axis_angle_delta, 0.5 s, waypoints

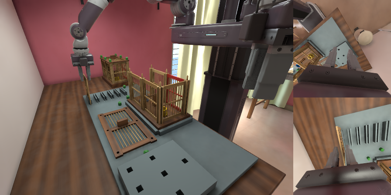R 588 -322 936, 5 -13 -99, -100 0 -5, 24. L 367 340 1045, 1 0 -100, 71 71 0, 34. Base. Camera 650 434 1137, -45 -79 -43, -86 51 -3

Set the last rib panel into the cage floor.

right position: 0.0 0.0 0.0; gripper: 0.0
left position: 0.0 0.0 0.0
base: 0.0 0.0 0.0
